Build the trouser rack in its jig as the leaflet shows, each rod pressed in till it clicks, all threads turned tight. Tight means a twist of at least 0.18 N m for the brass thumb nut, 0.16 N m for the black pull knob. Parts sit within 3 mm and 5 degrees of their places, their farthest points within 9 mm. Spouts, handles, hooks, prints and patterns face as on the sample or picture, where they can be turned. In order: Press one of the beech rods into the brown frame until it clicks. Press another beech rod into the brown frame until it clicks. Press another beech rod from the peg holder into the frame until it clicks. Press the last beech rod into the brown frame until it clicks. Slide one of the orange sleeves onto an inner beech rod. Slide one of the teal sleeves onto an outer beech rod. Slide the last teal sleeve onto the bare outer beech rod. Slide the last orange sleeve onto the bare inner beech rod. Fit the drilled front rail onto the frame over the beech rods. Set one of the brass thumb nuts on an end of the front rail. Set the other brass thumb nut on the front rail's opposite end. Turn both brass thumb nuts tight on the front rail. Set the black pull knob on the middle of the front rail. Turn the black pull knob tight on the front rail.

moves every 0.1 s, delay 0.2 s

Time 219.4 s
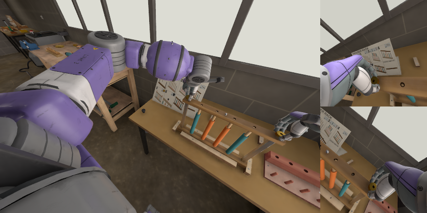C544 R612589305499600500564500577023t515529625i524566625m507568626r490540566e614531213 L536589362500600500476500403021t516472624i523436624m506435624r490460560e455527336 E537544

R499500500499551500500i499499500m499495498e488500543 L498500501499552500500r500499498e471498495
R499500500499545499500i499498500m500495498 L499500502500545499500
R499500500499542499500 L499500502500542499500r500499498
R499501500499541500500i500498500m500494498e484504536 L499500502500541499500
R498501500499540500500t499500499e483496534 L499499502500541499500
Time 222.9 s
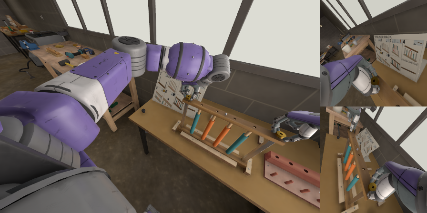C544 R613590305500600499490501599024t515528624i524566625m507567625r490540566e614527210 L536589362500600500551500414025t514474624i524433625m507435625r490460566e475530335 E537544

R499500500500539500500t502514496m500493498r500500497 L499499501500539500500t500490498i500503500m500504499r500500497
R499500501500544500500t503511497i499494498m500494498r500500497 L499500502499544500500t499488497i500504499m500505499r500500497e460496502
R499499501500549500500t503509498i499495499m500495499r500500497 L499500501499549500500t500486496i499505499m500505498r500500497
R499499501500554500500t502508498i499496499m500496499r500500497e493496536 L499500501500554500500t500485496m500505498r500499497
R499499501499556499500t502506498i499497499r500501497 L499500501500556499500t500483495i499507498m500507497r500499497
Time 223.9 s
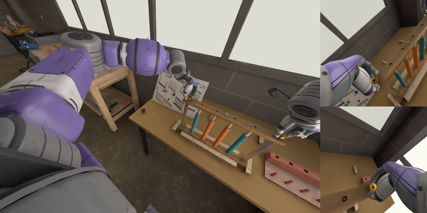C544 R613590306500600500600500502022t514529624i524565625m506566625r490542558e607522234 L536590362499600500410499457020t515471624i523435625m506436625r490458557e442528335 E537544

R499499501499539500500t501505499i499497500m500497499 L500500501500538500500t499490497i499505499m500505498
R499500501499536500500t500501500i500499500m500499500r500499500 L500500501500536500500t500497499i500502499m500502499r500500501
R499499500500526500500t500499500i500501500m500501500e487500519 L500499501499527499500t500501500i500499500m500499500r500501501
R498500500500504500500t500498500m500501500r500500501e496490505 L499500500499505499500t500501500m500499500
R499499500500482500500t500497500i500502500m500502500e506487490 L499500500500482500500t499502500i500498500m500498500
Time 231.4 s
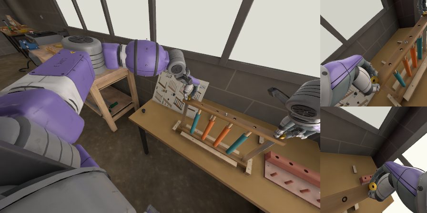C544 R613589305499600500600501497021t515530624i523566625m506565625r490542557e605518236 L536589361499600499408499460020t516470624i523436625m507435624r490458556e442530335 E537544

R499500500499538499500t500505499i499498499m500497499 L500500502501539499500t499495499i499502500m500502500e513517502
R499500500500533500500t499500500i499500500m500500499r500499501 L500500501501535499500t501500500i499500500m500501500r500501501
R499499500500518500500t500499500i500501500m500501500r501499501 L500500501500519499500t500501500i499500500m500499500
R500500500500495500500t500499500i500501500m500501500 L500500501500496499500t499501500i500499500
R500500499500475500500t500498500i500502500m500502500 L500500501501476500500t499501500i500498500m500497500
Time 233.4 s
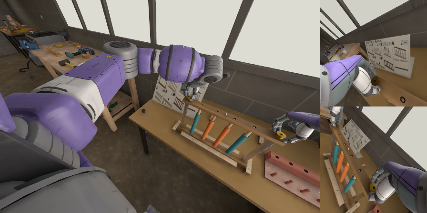C544 R613589305500600500498500600029t515525624i524569625m506569625r490540566e614521210 L536589362501600500544500410030t515476624i523431625m507431625r490460566e472533335 E537544

R499499500500502500500t501505499i500498499m500499499 L500499501500503500500t501497499i500499500m499500499e499491500
R498500500500522500500t501512497i499495499m500495498r500500497 L499501500500523500500t501490497i500501499m499502498r500500498e482492503
R498499500500533500500t501513497i499494499m500494498e498485499 L499499500500533500500t502482495i499507498m499507497r500500497
R498499500500536500500t502512497m500494498 L499500500500536500500t501481495m500508498r500500497
R499500501500537500500t503514496i499493498m500492497r500500497 L499500501500537500500r500500497
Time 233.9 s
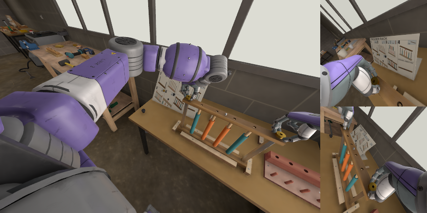C544 R613590305499600499502501600022t514529624i523566625m506566625r490541564e614522210 L536589362500600500540500408023t516473624i523434624m506435624r490460565e473530335 E537544

R499499501500542499500t503515496i499492498 L498499501500543500500r500500497
R499499501500547499500t503514496r500500497 L498500501500547500500r500500497
R499499501500552499500t502513496i499493498r500500497e492495535 L498500501499552500500t499483495m500507497r500500497
R499499502500556499500t502511497m500494498 L498500501499556500500r500499497
R499499502499553499500t502510497i499494498r499501498e485497546 L498500501500553499500
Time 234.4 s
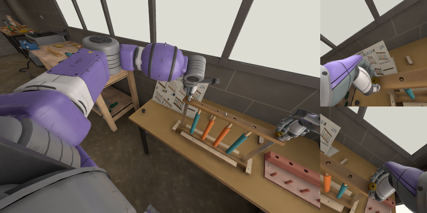C544 R613590305499600500576501565021t515530624i523566625m506565625r490541559e612518219 L536589362499600500459499409020t517471624i523436624m506436625r490460560e451530336 E537544

R499499501499549499500m500495498r499501498 L498500502500549499500
R499499501499545499500t502510498i500495499 L499500502500545499500t498484495r500499498
R500499501499543499500r500501499e483504535 L499500502500543499500
R500499501499543500500 L499500502500543499500
R499499501500540500500t501507498i499497499m500497499 L500500502500540499500t499491497i500504499m500505498
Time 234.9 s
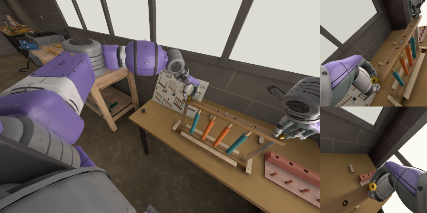C544 R613590305499600500600501493021t515530624i524566625m507565625r490542556e606518235 L536590361499600500407499464020t517471624i523435624m506435624r490458557e442531335 E537544

R499499500500534499500t500501500i499500500m500499500 L500500502500535499500t500499500i500501500m500501500r500500501
R499500500499526499500t500499500i500501500m500501500r500499500 L500499501500528499500t500501500i500499500m500499500
R500500500499514500500t500498500i500501500m500501500 L500499501500515499500t500501500i500498500m500498500
Rt500498500i500502500m500502500 L500500500500505500500t499501500i500498500m500498500
Rt500498500i500502500m500502500 L500500500500501500500t499501500m500498500
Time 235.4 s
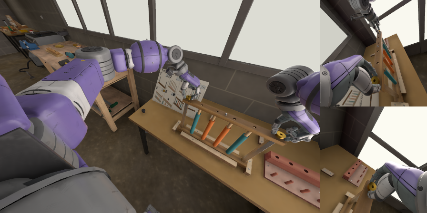C544 R612589305500600500578500437025t515528624i524568625m507567625r490542556e598523249 L536589362500600500403500524024t518473624i524434625m506434625r490458557e448536335 E537544

hold
R500500500t500497500r500499504 Li500501500
R500500500500495500500r500499505 L500500500500496500500t499501500i500499500m500499500r500501503
R500500500500485500500m500501500r500500507e505492491 L500500500500485500500t498502500m500498500r500501505
R500500500500474500500r500500506 L500500500500473501500i500498500r500501505
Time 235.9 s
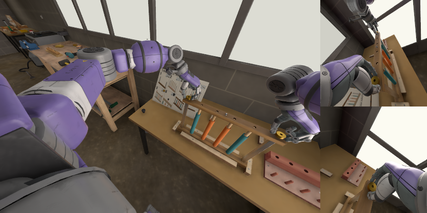C544 R612589305500600500578500437029t515525624i524569625m507569625r490541558e598523249 L536589362500600500403500524027t517474624i524433625m506432625r490458557e449537336 E537544

R500500500500465500500 L500500500500465501500r500501505
R500501500500460500500 L500501500500461500500i500499501m500500501r500501504
R500500500501458500500r500500501e517490468 L501500499500458499500i500499501m500500501
R500499499501458501500 L500500499500457500500
R500500499500455501500 L500500500500454500500r500500501
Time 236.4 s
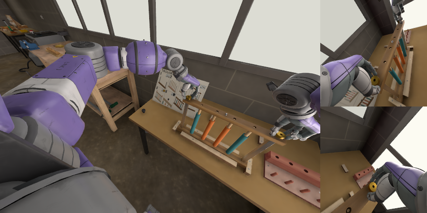C544 R613590306500600499599500487031t515524624i524570625m507570625r490540565e603520241 L536590362499600500404499471030t516476624i524431625m506430625r490460565e443533335 E537544

R501500499500451500500e515498458 L501499501501450500500
R501500500500447500500 L502499501501446500500
R501499500501447501500 L502499501501446499500
R501501499500449501500e507501467 L501500501500447500500
R501500499500455501500 L500500501500454501500
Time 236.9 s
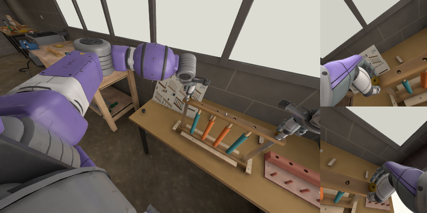C544 R612590306500600499573501568031t515524624i524570625m507570625r490540566e611517221 L536590362500600500461500408031t515476624i524430626m506430626r490460566e449531336 E537544

R501499501501461501500e502499488 L500500500500460501500
R501500501501464501500 L499501500500463501500e534502497
R502500500501466500500t500504500i500496500m500496500e503515496 L499501500500465501500t500497501i500505500m500505500
R502498501501467500500t500503500i500498500m499498500 L501499500500467500500t500496501e530498495
R500502499500476500500t500501500 L500502499500477500500t500499500i500501500m500501500e522496496
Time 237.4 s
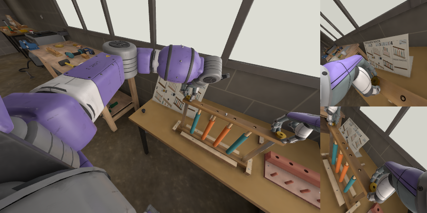C544 R613589306500600500501500600029t515525624i524569625m507569625r490540566e614520210 L536589362500600500541500409030t515476624i524431626m506431626r490460566e471533335 E537544

R500500500500497500500t500501500i500499500m500499500 L500499500500498500500t500499500i500501500m500501500
R499499500500518500500t501509498i499495499m500495499r500500499 L499499501500519500500t500497500
R498501500499530500500t501516496i499492498m500492497r500500497e499487498 L499501500500531500500t500497500e475494505
R498500500500535500500t502518495i499492498m500492497e500495499 L499500500500535500500t500494498i500503499m500502499
R499500501500537499500t503516495r500500497 L500500500500537500500t500491497i500504498m500504498r500500497
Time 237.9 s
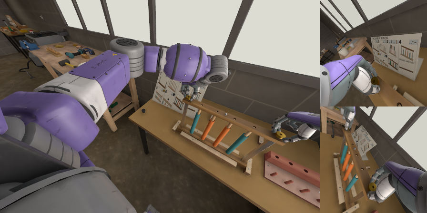C544 R613590305499600499498501600022t514528624i524565625m506566625r490540565e614522210 L536590362500600500543500410025t515474625i524435626m506434626r490460566e473531335 E537544

R499499501500541499500i499492498m500492497r500500497 L500500501500541500500t500494498i500503499m500503499
R499499501500547499500t503514496i499493498m499493498 L499500501500547500500r500500497
R499499502500552499500t502512497r500501497 L499499500499551500500t499491498i499503500m500504499r500500497
R499499502500556499500t502511497i499494498m500494498e489496542 L499499500499555499500t499488497m500504498
R499499501500553499500t502510498i499495499r500501497 L499500501500553499500t498490498i499504499m500505498r500500497
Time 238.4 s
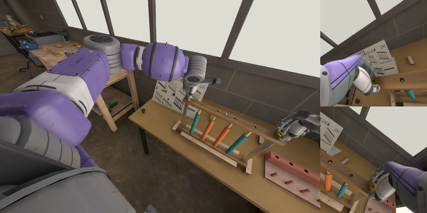C544 R612590305499600499573501568021t514529624i524565625m506565625r490541560e612520218 L536590362499600500462499407021t517472624i524436625m506435625r490460562e451530336 E537544

R499499501500548499500t502509498m500496499 L499500501500548499500t498493498i500503499m500504499r500499497
R499499501500545499500t502508498i499496499r500501498e484502539 L499500501499544499500t498495499i500502499m500503499
R500499501499542499500t502506499i499497499m500497499 L499499501499542499500t497497499m500502499r500499499
R500499501499541500500t502504499m500498499 L499499502500541499500t497498500i500501500r500499501
R499499501499539500500t501503500i500499500 L500500502500539500500t498499500m500502500
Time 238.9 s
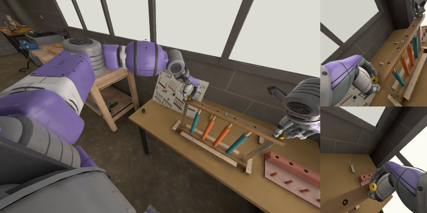C544 R613590305500600500599500490022t514529624i524565625m506566625r490542557e605520238 L536590362499600500405499468022t517472624i524436625m507435625r490459558e442531335 E537544

R499499501499536500500t500501500m500499500e484507526 L500499501500536499500t500499500i500501500m500501500r500501500
R499499500499524499500t500500499i500501500m500501500 L500499500499525499500t501500500i500500499m500499500r500501499
R499500500500502499500t500499500m500501500 L500500500499503499500t500501500i500499500
R499500500500480500500t500498500i500502500m500502500 L500500500500480500500t500502500i500498500m500498500
R500500499500466500500t500497500i500502500m500502500 L500500499500466501500t499503500i500498500m500497500
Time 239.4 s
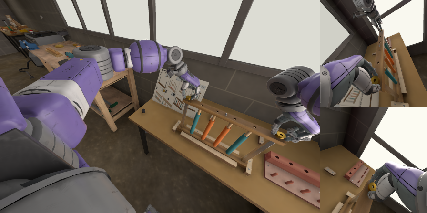C544 R612589305500600500583500444024t514528624i524567626m506567626r490543556e599523247 L536589362500600500401500516024t517473625i524434625m507434625r490459558e446535335 E537544

R500500499500461500500t500497500i500502500m500503500e515490472 L500500499500461500500i499497500m500497500
R500500500500459500500m500501500 L500500500500459500500
R500500500500458501500r500499502 L501500500500458500500r500500503
R500501499500456501500r500499505e516496462 L501500500500456500500t499501500i500499500r500500505
R501500499501452501500t501499500r500499505 L501499500501452499500r500501506
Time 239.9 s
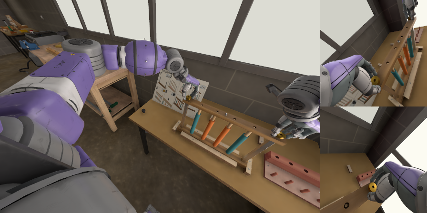C544 R612590306500600499600500504030t514524624i524569626m506570626r490542557e605520237 L536590362499600500411499455030t517476625i524431625m507430625r490459558e442531334 E537544

R501499499501446500500r500499506 L501499501501445499500r500500504
R501500499500446500500r500499505e510502459 L501500501500445500500t499500500r500500503
R501500500500447501500 L501500501500445500500
R501500500501452501500e503497478 L500500501500451501500
R501501500501459501500 L500501500500458501500
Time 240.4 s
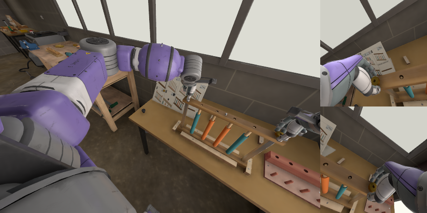C544 R612590306500600499550501586031t515523624i524570626m506570626r490540565e613520213 L536589362501600500490500401031t515476625i524430625m507430625r490460566e457531337 E537544

R501498501501463501500 L500500500500462501500
R501498501501466501500t500505500i500496500m500495500 L500500499500465501500t500495500i500505500m500505500
R502500500500469500500 L500501499499469501500t500494499i500502500m500502499e529497495
R501501500500481500500t500501500i500498499m500499499 L500500500500481500500t501488497i499504499m499504498r500500498
R500500500500502500500t500505499i499496499m500497499 L500499501500503500500t502483495i499505498m499506497r500500497e499490500
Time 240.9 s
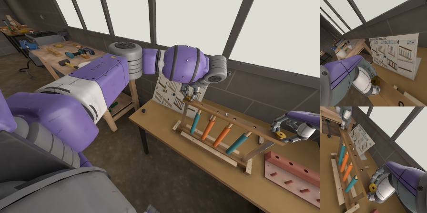C544 R613590305500600499488501599025t515527624i524567626m506566626r490540566e614524210 L536590362500600500553500415026t515474625i524433625m507433625r490460566e475533335 E537544

R499500500500522500500t501512497i499494499m500494498r500500497 L499500501500522500500t502483495i499506498r500500497e482492503
R498499500500532499500t501518495i499491498m500491497e498486498 L498499501500532500500t501484495i500506498m500507498r500500497
R498500500500534500500m499490496r500500497e500497500 L498500501500535500500i500506499r500500497
R499500500500537500500t502513497m499491497r500500497 L499500502500538500500t500483495r500500497
R500500501500543500500t502510498i499494499m500493498 L499500502500543500500r500500497
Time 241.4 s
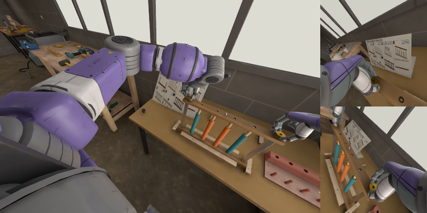C544 R613590305499600499520501598020t514530624i524564625m506566625r490540563e614521210 L536590362500600500524500403020t516471624i523436624m506436624r490460561e467529336 E537544

R499499501500548499500t502508498i499496499m500494498r500500497 L499499502500549500500i499504499r500499497
R499500501500552499500t501505499i499496499m500495499r500501497e492496534 L499500501500553499500t500484495
R499500501499554499500t501503499i499497499m500496499 L499500501500555499500t500485496i499503499m500504499r500499498
R499500501499552499500t501502500i500498500r500501499 L499500501500553499500t500486496r500499498
R499500501499547500500t501502500m500497499r500501501e485501541 L499500502500548499500r500499499
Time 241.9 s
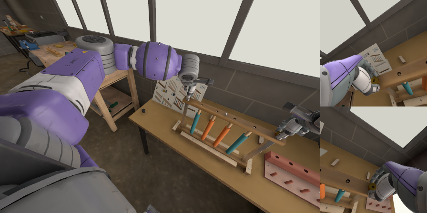C544 R613590306499600501582500557021t515529624i524564625m506566626r490541558e612520219 L536590362499600499450499413020t516471624i523436625m506435624r490459557e451530336 E537544

R499500500499544500500t501501500i500499500r500500502 L499500502500545499500i500503499r500498499
R499500500499542500500m500498499r500499503 L499500502500542499500
R499500500499542500500t500501499r500499503 L500500502500542499500
R499500501499538500500i500499500m500499500r500500501e483507530 L500499502501539499500t499493498i500502499m500503499
R499500501499534500500t500501500i500499500m500499500r500501498 L501499501501535499500t499500500i500501500m500501500r500501500
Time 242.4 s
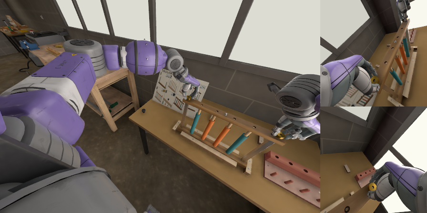C544 R613590306500600501596501472023t516528624i524565626m507566626r490541561e603523241 L536590362499600499401499483020t516471624i524435625m506435624r490456555e443532335 E537544

R499500500499525500500t500499501i500501500m500501500 L501499501500527499500t499501500i499500500m500499500
R498500500499513500500t500498501i500502500m500501500 L501499501500514499500t499501500i499499500m500498500
Rt500497500m500502499 L500500500t499501500i500498500m500497500
R499500500500500500500t500497500i500503500m500502500 L500499500501501499500t499502500i500497500
Rt500496500i499504500m500503500 Li500499500
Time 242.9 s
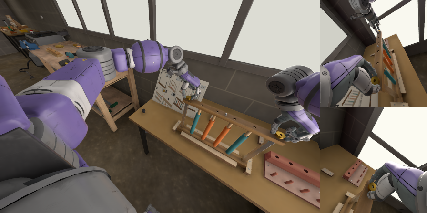C544 R613590306500600500579500439026t515527625i524567626m507569626r490542559e598525249 L536590362500600500402500520025t517473624i523434625m506433624r490457556e448536336 E537544

Ri499504499
Rm500501500r500500501
R501500500500495500500t500500499i500501500r500499504 L499501500500495500500
R501500499500484500500i500499500m500499499r500499505 L499501501500484500500
R501500499500473500500t500501500r500499504 L499501501500473501500r500501502
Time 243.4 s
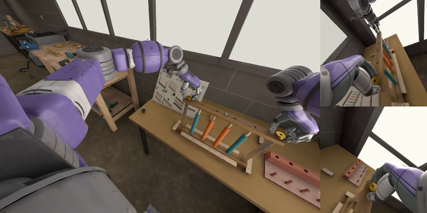C544 R613590306500600500581500441034t515523625i524572625m507572626r490541561e599525248 L536590362500600500402500519028t516475624i523433625m506432625r490457556e448536335 E537544

R500501499500465500500r500499503e515489476 L500500500500466501500t500501500i500499500m500499500r500501504
R500501499501461500500 L500500499500461500500r500501504
R500500499500459500500 L500500499500459499500
R500499500500458500500 L501499500500458499500t499501500i500499500r500501503
R500500500500456501500e514495462 L501500500500455500500i501499501m500499501r500501504
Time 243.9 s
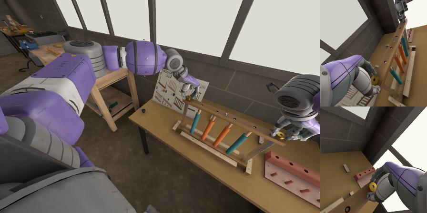C544 R613590305500600500600500499032t515524625i524570625m507571625r490540566e606521235 L535590362499600500408499460029t516476624i523432625m506431625r490459560e442531334 E537544

R501501499500451501500 L502500501500450500500r500501505
R501500499501446501500 L501499501501445500500i500499500
R501502499501447501500e510503460 L501501500501445500500r500500502
R501500500500448501500 L501499501501447500500
R501499500500453500500e503497481 L500500501500452500500r500500501
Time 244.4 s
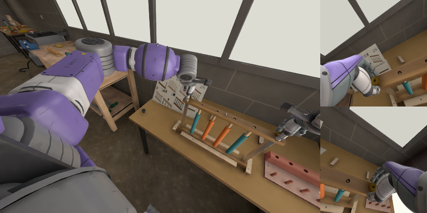C544 R613590305500600499571501571032t515524625i524570625m507571625r490540566e612521219 L536590362500600500465500406031t515476624i524430625m506430626r490460565e450531336 E537544

R501499500501460501500 L499501500499459501500e538502498
R501499501501464501500t500501500m500499500 L499501500500463501500i500499500m500501499
R502499501501466500500t500505500i500495500m500495500 L500499500500465501500t500495500i500503500m500505499
R501502500500470500500 L500502499500469501500t501500500m500505500e528502495
R501500500500485500500t500502500i500499500m500499500 L501501500500486500500t501500500i500503500e515492497
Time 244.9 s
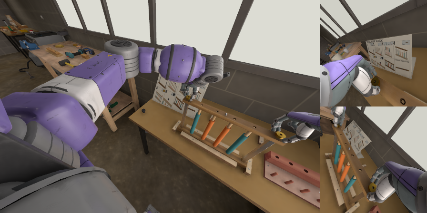C544 R613590305500600500496500600029t515525625i524569625m507569625r490540566e614523210 L536590362500600500547500411031t514476624i523430625m506431625r490460566e473533335 E537544

R500500500500506500500t500507498i500498499m499497499 L500500501500508500500t501498500i500499500m500499500
R499499500500524500500t500513497i499495499m499494498r500500497 L499499500500525500500t500492499i500501500m500501499r500500499
R498500500500533500500 L498500499500533500500t501486497i500504499m500504498r500500497
R498500500500535500500t502513496i499494498m500493497r500500497 L499500500500535500500t501481494i499508498m500507497
R499500501500538500500r500500497 L499500501500538500500t500483495r500500497
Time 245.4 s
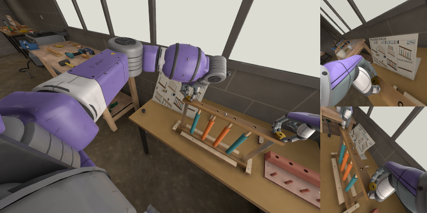C544 R613590305499600499503501600021t515530624i523566625m506566625r490540564e614522210 L536590362500600500539500408025t516474624i523433625m506435624r490460566e472530335 E537544

R499500501500543500500t502511497i500494499m500494498 L499500502500543500500t500483495i499505499m499507498r500500497
R499499501500547499500r500500497 L499500502500547500500r500500497
R499499501500552499500t502513497i499493499m500492498r500501497e492496535 L498500502500552500500t499483495r500500497e458499497
R499499502499554499500t502511497m500493498 L498500502500554500500r500499497
R499499502499551499500t502509498i499496499m500495499r500501498 L498500502500551499500
